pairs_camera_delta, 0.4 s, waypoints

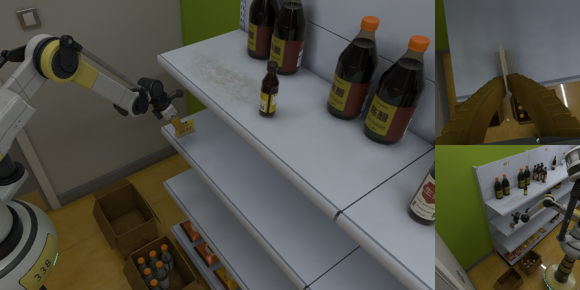R -152 -68 1475, 34 51 79, 57 56 -60, 0. Camera 1946, 0 -73 -68

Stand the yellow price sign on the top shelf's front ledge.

position x=-23 y=-37 z=-159 rotation rx=+0.1 ry=-0.1 rz=+0.0 grip=-1
